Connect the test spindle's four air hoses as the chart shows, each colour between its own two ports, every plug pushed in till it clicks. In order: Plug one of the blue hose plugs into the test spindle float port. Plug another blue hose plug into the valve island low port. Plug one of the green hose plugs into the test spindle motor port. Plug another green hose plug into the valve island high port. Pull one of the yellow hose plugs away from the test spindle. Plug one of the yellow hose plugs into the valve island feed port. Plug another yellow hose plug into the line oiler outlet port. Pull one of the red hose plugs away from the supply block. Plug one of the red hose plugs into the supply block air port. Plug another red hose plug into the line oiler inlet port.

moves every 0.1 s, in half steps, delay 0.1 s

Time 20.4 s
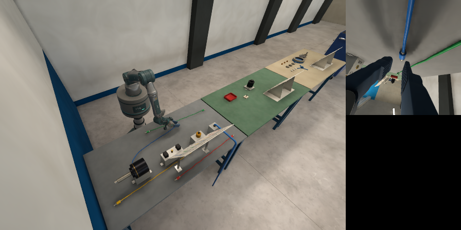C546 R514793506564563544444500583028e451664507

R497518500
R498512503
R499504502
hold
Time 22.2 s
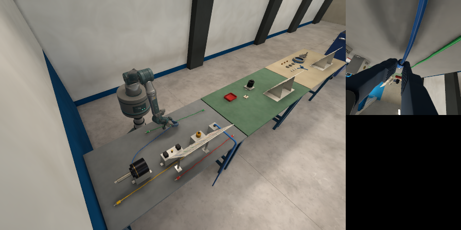C546 R512784501569564534456500590015e445653510

R473462424499556497500
R470472418498556499500
R469480417500556500500
R468486416500556500500
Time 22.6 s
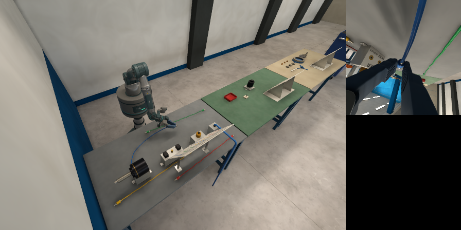C546 R506777484577563503496500600015e438647512

R467492416498556500500
R466500417498558500500
R470510417500558500500
R476520417500558500500
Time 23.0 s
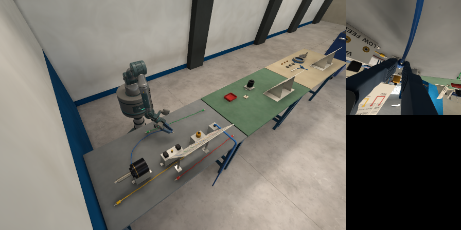C546 R499776465572563471538500593015e437646512

R488530424498556501500
R497540436498556501500
R504540453498548501500
R507532473499536501500
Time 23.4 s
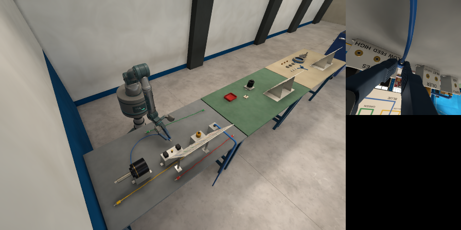C546 R497784449554564445572499569015e446654511

R505516488499520502500
R504502498498506499500
hold
R499498502
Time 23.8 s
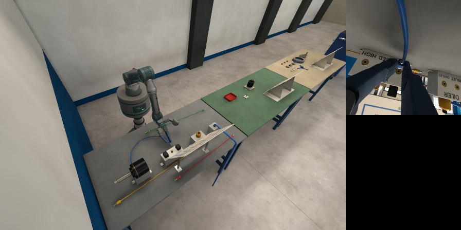C546 R498787446546563438580500560015e450656512

hold
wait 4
R500498503
hold
hold
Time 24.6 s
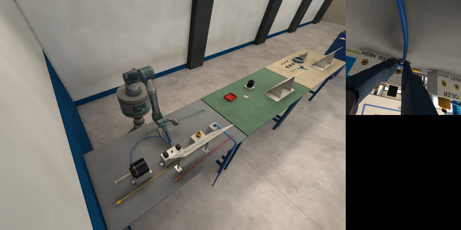C546 R499787447546563438580500560015e450656512

hold
R512494491
R524490481
R528490476
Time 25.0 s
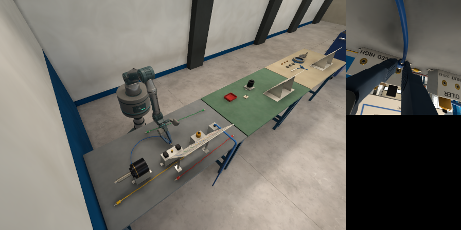C546 R501787444546563438580500560015e451657512

R524492478
R517494480
R512494484500500500500
R508496486
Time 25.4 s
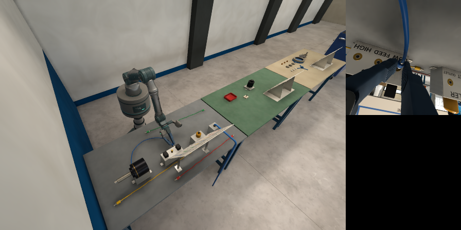C546 R506786440546564438580500560015e451658512

R508496489
R507498490
R506498492
hold
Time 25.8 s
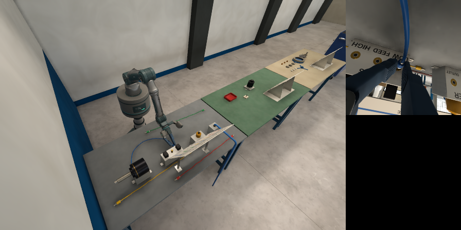C546 R507786438546564438580500560015e452659511

R504496491
hold
hold
R501496498
R496496505
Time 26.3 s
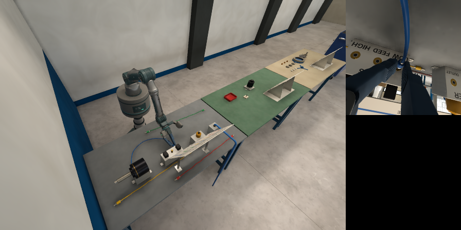C546 R507786438546564439580500560015e452659511

R495498504
R493498502
R496498499
R500496497
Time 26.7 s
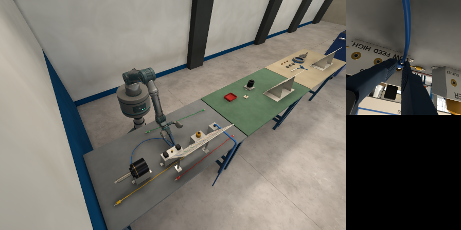C546 R506786438546564438580500560015e451659511

R502496497
R504496495
R502498497
hold
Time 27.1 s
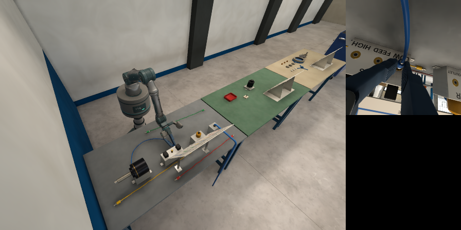C546 R507786437546564438580500560015e452659511

R500498500
hold
R501498498
R506498492
R510496483
R513496480
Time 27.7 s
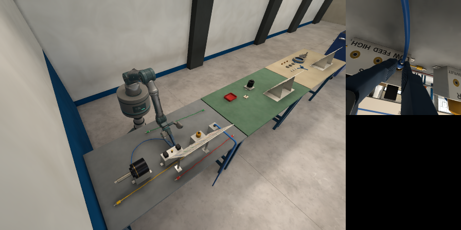C546 R508786436546564438580500560015e452660510

R512494481
R514492481
R516492479
R516494479
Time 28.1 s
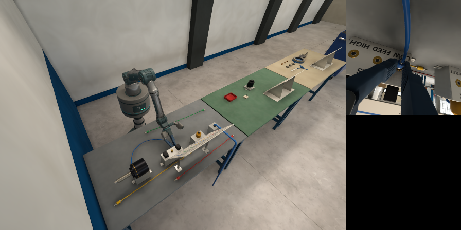C546 R509786434545565439580500560016e452661510

R512494484
hold
R511494485
R506494492
R501496498
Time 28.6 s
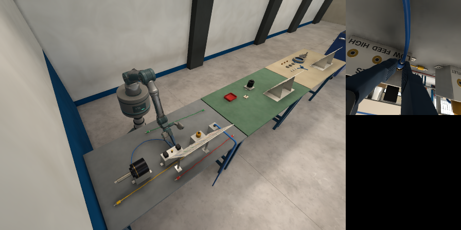C546 R509786434545565439580500560015e452661510

R498496503
R495498506
R494498508
hold
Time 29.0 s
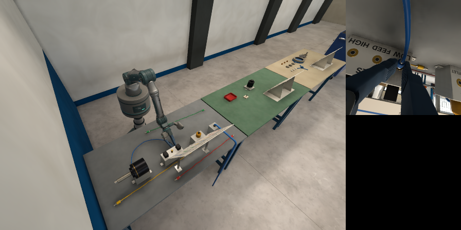C546 R509786434546563438580500560016e452660510

hold
R496498505502500501513
R498496503
R493490510
R485480519
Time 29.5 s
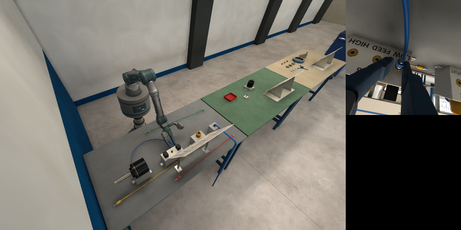C546 R508786435546564438580500560029e452659511

R474472531
R464468538500502500500
R455470539500512500500
R451474539500526500500
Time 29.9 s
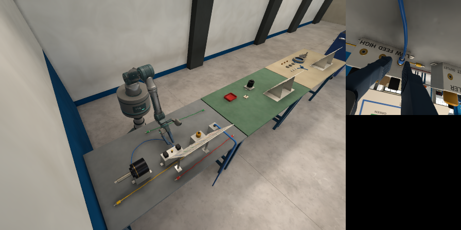C546 R501780443544564437582500557029e449651515

R448478537500540500500
R443482536500550500500
R440486536500554500500
R438488535500554500500
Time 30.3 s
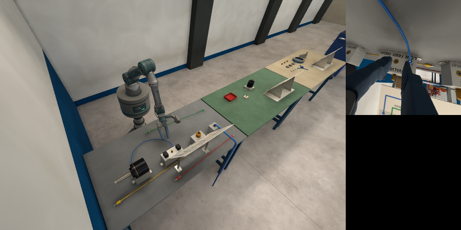C546 R489776450521564426596500527029e452645523

R436492536500554502500
R436492538498556502500
R438492541498556500500
R439492544500554500500
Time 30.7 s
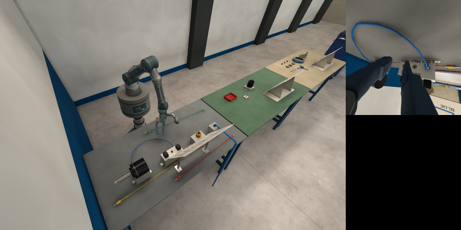C546 R476774458490563423599500487029e457644530

R439494545500554502500
R440496546501554502500
R441498548500556500500
R444500550500556500500
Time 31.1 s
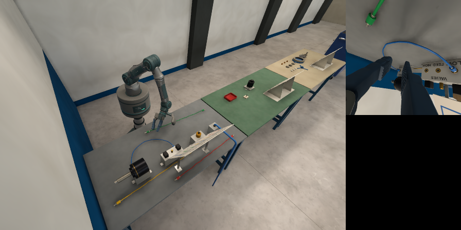C546 R463773468460563433586500449029e460644533

R443504549501554502500
R441510545501554502500
R440520538501554501500
R442528527500554500500
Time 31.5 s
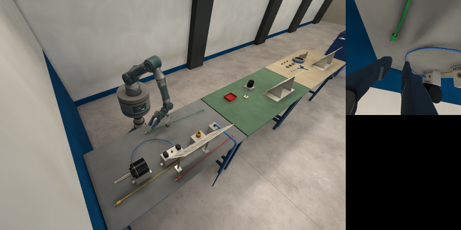C546 R451776477437563454559500419029e462648531

R449532513500546500500
R459530504500534500500
R475518502500520500500
hold
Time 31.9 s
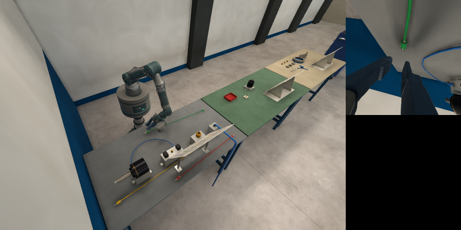C546 R443782479427563472536500407029e461654524

hold
R499498502
hold
hold
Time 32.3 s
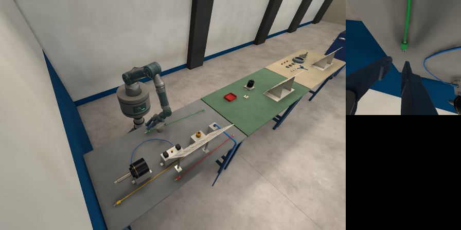C546 R443782479427563472536500407029e461654523

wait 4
R496498501
hold
hold
hold
R497516501500498500500
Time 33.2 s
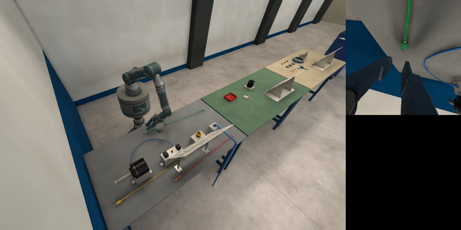C546 R442782479427563472536500407029e461654523

R499534502
R499542502500498500500
R499542504500498500500
R497536503500498500500
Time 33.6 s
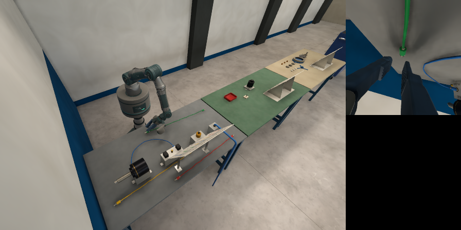C546 R442789479427562471537500407029e464661521

R497526501
R499518502
R499514502
hold
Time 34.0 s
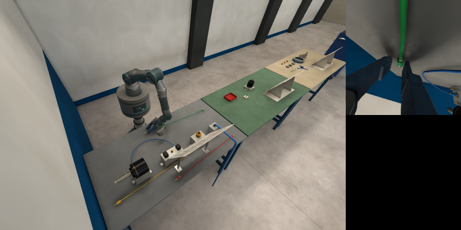C546 R442795479427562471537500407029e466665520

hold
R497500501500498500472
hold
hold
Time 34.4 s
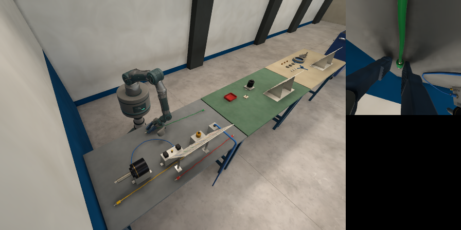C546 R443796479427562470538500408021e466666520

hold
hold
hold
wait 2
R496482499
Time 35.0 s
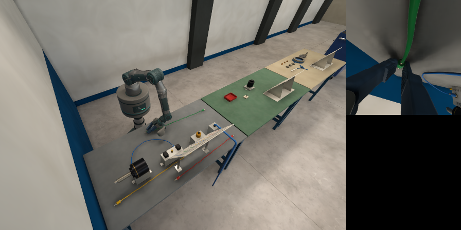C546 R443796479427562470538500408016e466666520

R496464494501498498500
R494444478501488498500
R488434461500474500500
R483440440497460501500
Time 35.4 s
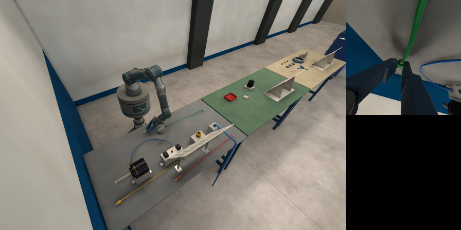C546 R442785474431563463547501412016e461656522

R482452427497452501500
R484466419499448502500
R485474415499446502500
R483480414499446499500
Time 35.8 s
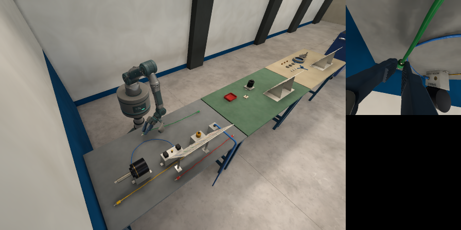C546 R439778457449562440577501436016e451648520

R482484416499448498500
R483488415499448498500
R484490415498446501500
R483494418498446501500
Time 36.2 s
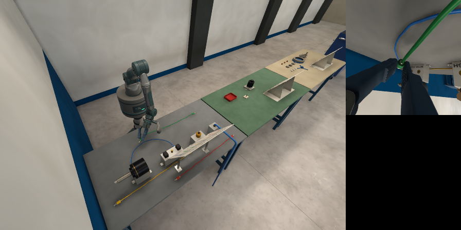C546 R436776438476562425596501471016e436645513

R483496417499446498500
R485500417500446498500
R486504419500448500500
R491512422500448500500
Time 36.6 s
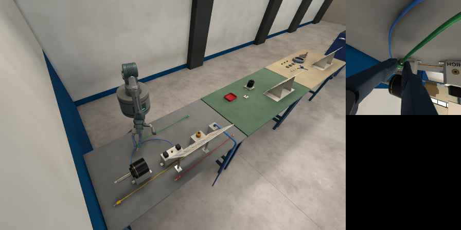C546 R433776420507562422600501510016e419647504

R497518423500446500500
R503530429500446498500
R508536439499448497500
R512536457498456499500
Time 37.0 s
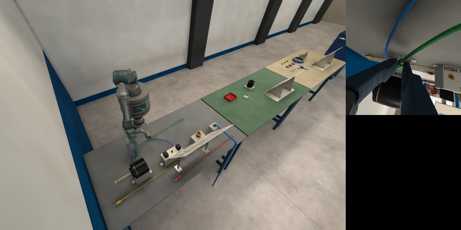C546 R434783405537562431588500548015e405658494

R514530476500466500500
R510516492500480500500
R503502500
hold
